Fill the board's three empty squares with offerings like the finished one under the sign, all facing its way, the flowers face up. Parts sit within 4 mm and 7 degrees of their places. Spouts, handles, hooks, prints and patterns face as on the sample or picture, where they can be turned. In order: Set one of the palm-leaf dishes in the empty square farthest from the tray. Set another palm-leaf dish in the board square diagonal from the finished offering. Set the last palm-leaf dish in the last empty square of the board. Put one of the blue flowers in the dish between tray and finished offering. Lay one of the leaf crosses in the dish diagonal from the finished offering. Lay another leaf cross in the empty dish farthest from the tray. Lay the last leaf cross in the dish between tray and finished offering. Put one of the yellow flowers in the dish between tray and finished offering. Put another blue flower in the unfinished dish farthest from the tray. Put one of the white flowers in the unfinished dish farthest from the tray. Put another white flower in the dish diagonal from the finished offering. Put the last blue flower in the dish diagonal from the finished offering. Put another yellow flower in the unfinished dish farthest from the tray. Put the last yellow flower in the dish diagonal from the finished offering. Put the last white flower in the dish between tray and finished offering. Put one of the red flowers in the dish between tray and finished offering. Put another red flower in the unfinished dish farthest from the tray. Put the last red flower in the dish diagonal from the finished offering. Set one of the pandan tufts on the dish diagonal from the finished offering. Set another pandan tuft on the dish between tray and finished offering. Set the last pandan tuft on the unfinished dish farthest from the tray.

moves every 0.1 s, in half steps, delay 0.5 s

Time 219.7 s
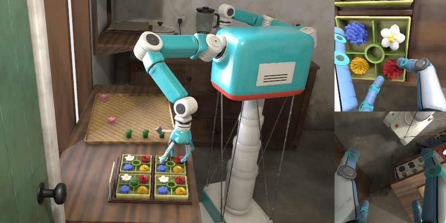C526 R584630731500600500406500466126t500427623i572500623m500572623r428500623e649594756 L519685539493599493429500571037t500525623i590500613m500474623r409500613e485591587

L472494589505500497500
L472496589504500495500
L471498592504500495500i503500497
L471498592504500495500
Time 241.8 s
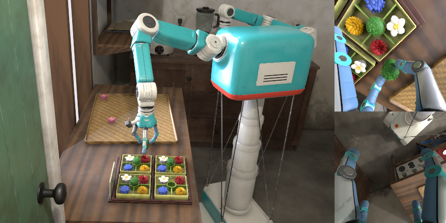C526 R584630731500600500406500466126t500427623i572500623m500572623r428500623e649594756 L488676546501600500400501500028t500520623i593500612m500479623r412500615e480578602

L546504411e554554431
L541504420
L532508436
L522512457
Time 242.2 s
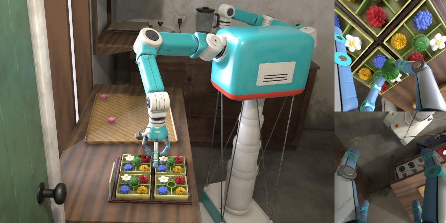C526 R584630731500600500406500466126t500427623i572500623m500572623r428500623e649594756 L499676524501600500400501500028t500520623i593500612m500479623r412500615e486589587

L512508476
L504504491
hold
hold
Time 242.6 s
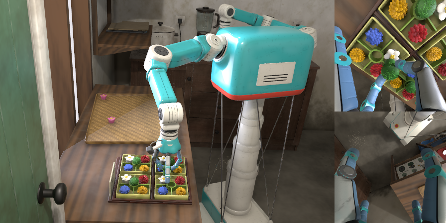C526 R584630731500600500406500466126t500427623i572500623m500572623r428500623e649594756 L509676504500600500400500500028t500520623i593500612m500479623r412500615e497601572

hold
hold
L502502504
L504506507
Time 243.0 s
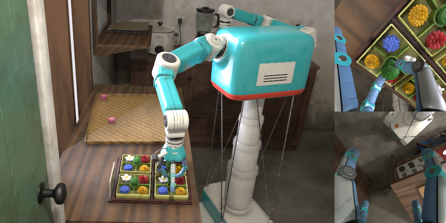C526 R584630731500600500406500466126t500427623i572500623m500572623r428500623e649594756 L513678498500600500400500500028t500520623i593500612m500479623r412500615e504605567

L504508507
L502508504
L501514502
L501520502
L500520500
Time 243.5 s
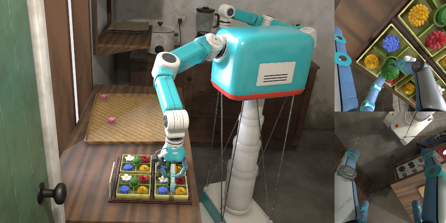C526 R584630731500600500406500466126t500427623i572500623m500572623r428500623e649594756 L513679498500600500400500500028t500520623i593500612m500479623r412500615e503605567

L499516498
L501510497
hold
hold
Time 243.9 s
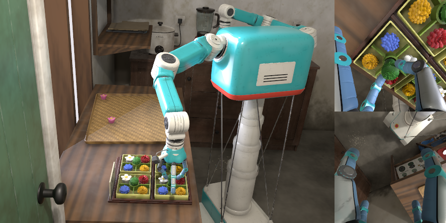C526 R584630731500600500406500466126t500427623i572500623m500572623r428500623e649594756 L513681499500600500400500500028t500520623i593500612m500479623r412500615e503606567

hold
hold
hold
Lt500498499m500502499r497500498
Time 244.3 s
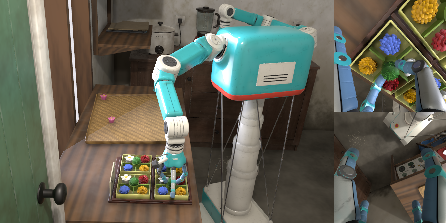C526 R584630731500600500406500466126t500427623i572500623m500572623r428500623e649594756 L513685499500600500400500500028t500520623i593500612m500479623r412500615e504608567

Lt500499500m500501500r499500500
Lt500501500m500499500
Lt500503500m500498500
Lt500504500m500496500r501500501
Lt500507500i501500499m500494500r499500500
Lt500507500i502500498m500493500r496500497
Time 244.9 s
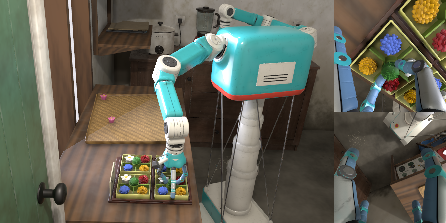C526 R584630731500600500406500466126t500427623i572500623m500572623r428500623e649594756 L513685499500600500400500500028t500520623i593500612m500479623r411500615e504608566

Lm500495500r495500495
Li503500497r494500495
Lr497500497
L500490500r497500497
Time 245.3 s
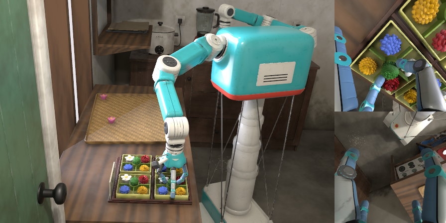C526 R584630731500600500406500466126t500427623i572500623m500572623r428500623e649594756 L513685499500600500400500500034t500523624i593500611m500476623r411500615e504608566

L500468500i502500498r497500497
L500446500r496500496
Re501500502 L502432499i502500498e487478509
L502428499i502500498e487480509
L500436500
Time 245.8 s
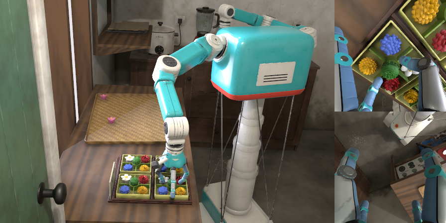C526 R584630731500600500406500466126t500427623i572500623m500572623r428500623e649594756 L513685499500600500400500500046t500529624i592500612m500471623r407500612e504608566

L501450497e493490504
L499474498e496502500
L500494500i504500497e501502502
Le502502499
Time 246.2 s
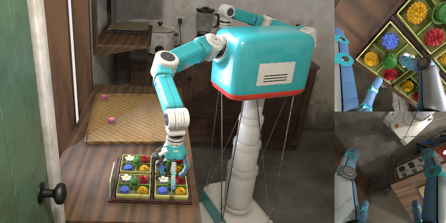C526 R584630731500600500406500466126t500427623i572500623m500572623r428500623e649594756 L513675499500600500400500500046t500529624i591500613m500470623r408500612e502603568

hold
Li503500497
Lt500501500m500499500r496500497
Lt500510502i497500502m500490502r501500500
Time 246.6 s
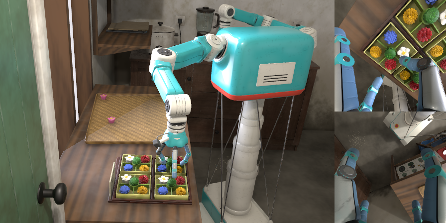C526 R584630731500600500406500466126t500427623i572500623m500572623r428500623e649594756 L513665499500600500400500500046t500529624i590500614m500470623r408500612e500601569

Lt500523503i490500506m500475503r509500506
Lt500535501i484500509m500464501r517500511
Lt500533498i485500508m500467498r518500510
Lt500520497i491500504m500477496
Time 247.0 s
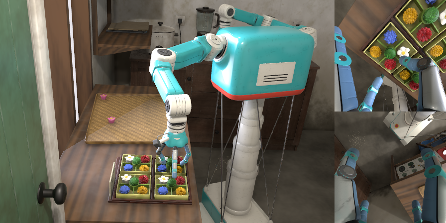C526 R584630731500600500406500466126t500427623i572500623m500572623r428500623e649594756 L513665499500600500400500500046t500529624i593500611m500470623r408500612e500601569

Lt500512497i497500500
Li501500498
Lt500503499i503500497
Lt500491500i497500497m500507500r507500500
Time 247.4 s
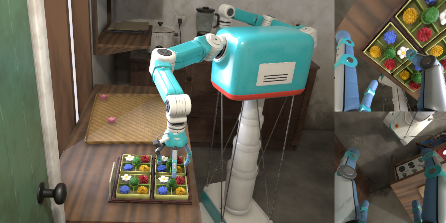C526 R584630731500600500406500466126t500427623i572500623m500572623r428500623e649594756 L513665499500600500400500500087t500550627i582500619m500450627r414500616e500601569

Lt500487500i491500497m500512500r512500500
Lt500488500m500512500r512500500
Lt500491500i492500499m500511500r511500500
Lt500493500i490500500m500511500r511500500
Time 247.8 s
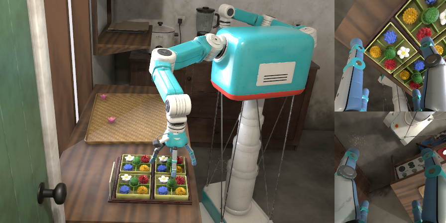C526 R584630731500600500406500466126t500427623i572500623m500572623r428500623e649594756 L513665499500600500400500500126t500573623i569500626m500428623r427500623e500601569

Li489500500m500511500r511500500
Lt500495500i489500500m500511500r511500500
Lt500494500i489500500m500511500r511500500
Lt500493500i489500500m500511500r512500500
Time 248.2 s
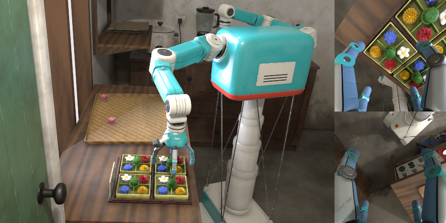C526 R584630731500600500406500466126t500427623i572500623m500572623r428500623e649594756 L513665499500600500400500500111t500562623i561500624m500438624r438500623e500601569

Lt500492500i488500500m500511500r512500500
Lt500492500i488500500m500512500r512500500
Lt500492500i488500500m500512500r512500500
Lt500489500i487500500m500513500r513500500
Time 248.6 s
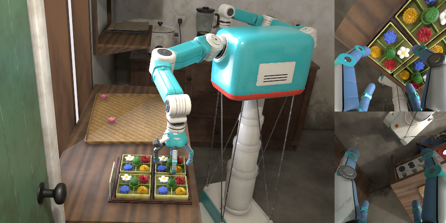C526 R584630731500600500406500466126t500427623i572500623m500572623r428500623e649594756 L513665499500600500400500500091t500555624i550500623m500450623r450500623e500601569

Lt500488500i494500500m500506500r506500500
Lt500487500i494500500m500506500r506500500
Lt500489499i498500499m500502499r502500499
Lt500498499i493500498m500507498r507500498
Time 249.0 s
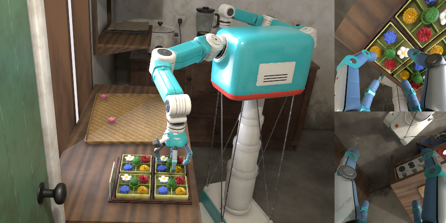C526 R584630731500600500406500466126t500427623i572500623m500572623r428500623e649594756 L513665499500600500400500500070t500546624i538500624m500463624r463500624e500601569

Lt500498500i497500500m500502500r502500500
Lt500498499i497500499m500503499r503500499
hold
Lt500498500i501500500m500499500r499500500
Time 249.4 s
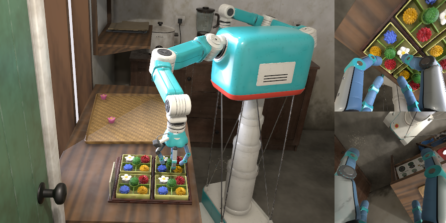C526 R584630731500600500406500466126t500427623i572500623m500572623r428500623e649594756 L513665499500600500400500500046t500532624i528500624m500473624r473500624e500601569

Lt500499500i499500500m500502500r501500500
Li498500500r502500500
Lt500499500
Li502500501m500498501r498500501
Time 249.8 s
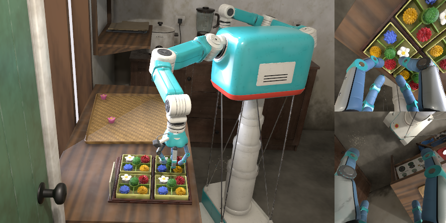C526 R584630731500600500406500466126t500427623i572500623m500572623r428500623e649594756 L513665499500600500400500500038t500528623i523500623m500477623r477500623e500601569

Lt500499500i499500500m500501500r501500500
Li502500501m500497501r497500501
Lm500498500
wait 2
L491512509i501500500
L481526519
L475542526
L475552526
L480542522
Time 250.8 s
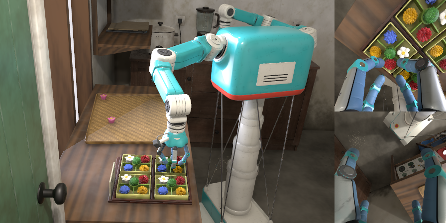C526 R584630731500600500406500466126t500427623i572500623m500572623r428500623e649594756 L513665499500600500400500500035t500524623i523500623m500477623r477500623e500601569

L484524517
L489510510
hold
hold
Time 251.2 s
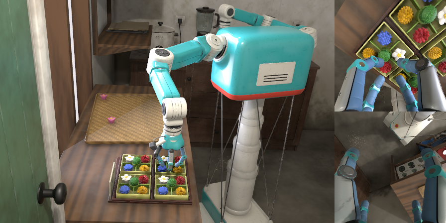C526 R584630731500600500406500466126t500427623i572500623m500572623r428500623e649594756 L510671502500600500400500500035t500524623i524500623m500476623r476500623e497602572

hold
L502508499
L502522499
L500532500
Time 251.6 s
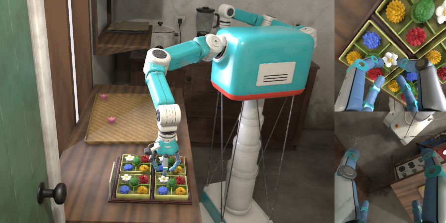C526 R584630731500600500406500466126t500427623i572500623m500572623r428500623e649594756 L506678506500600500400500500035t500524623i524500623m500476623r476500623e495604575

L500536500
L500530500
L500520500
hold
L498500501
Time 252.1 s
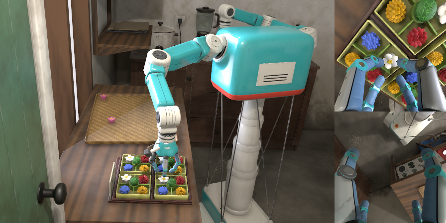C526 R584630731500600500406500466126t500427623i572500623m500572623r428500623e649594756 L506680506500600500400500500035t500524623i524500623m500476623r476500623e495605574

L496498502
L496498505
L496498505
hold
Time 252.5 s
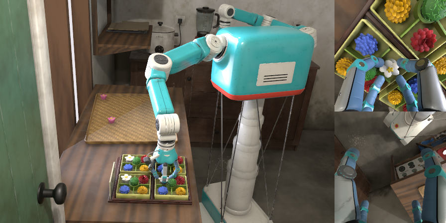C526 R584630731500600500406500466126t500427623i572500623m500572623r428500623e649594756 L506687506500600500400500500035t500524623i524500623m500476623r476500623e496608573

L502494499
L503486496
L501476497
L500466500
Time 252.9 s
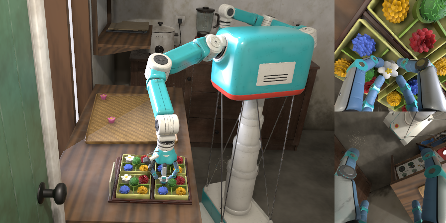C526 R584630731500600500406500466126t500427623i572500623m500572623r428500623e649594756 L505687507499600500400499500035t500524623i524500623m500476623r476500623e496608574

L500458500
L502454499
L502470499
L500488500
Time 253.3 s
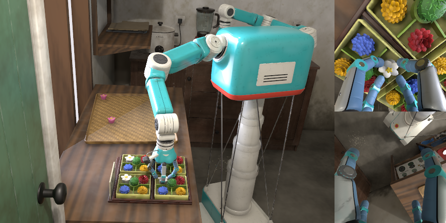C526 R584630731500600500406500466126t500427623i572500623m500572623r428500623e649594756 L505686507500600500400500500035t500524623i524500623m500476623r476500623e496608574

hold
hold
L511498512
L523500526
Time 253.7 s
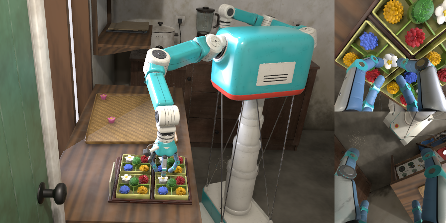C526 R584630731500600500406500466126t500427623i572500623m500572623r428500623e649594756 L505678507500600500400500500035t500524623i524500623m500476623r476500623e494603575

L534502543
L543502552
L546502553
L541502548
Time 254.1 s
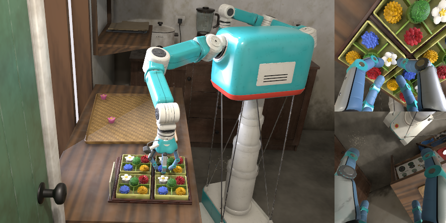C526 R584630731500600500406500466126t500427623i572500623m500572623r428500623e649594756 L506676507500600500400500500035t500524623i524500623m500476623r476500623e494602575

L530500536
L522498525
L511498512
hold
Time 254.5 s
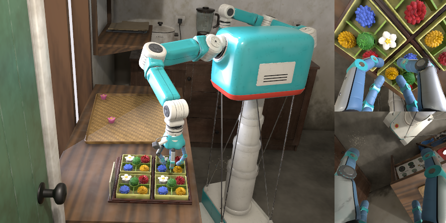C526 R584630731500600500406500466126t500427623i572500623m500572623r428500623e649594756 L514677516499600500400499500035t500524623i524500623m500476623r476500623e490599579

hold
L500504496
L499510494
L497512495
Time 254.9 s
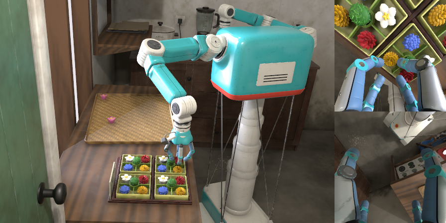C526 R584630731500600500406500466126t500427623i572500623m500572623r428500623e649594756 L520678524499600500400499500035t500524623i524500623m500476623r476500623e488596582

L496514497
L499526498
L500534500
L500530500
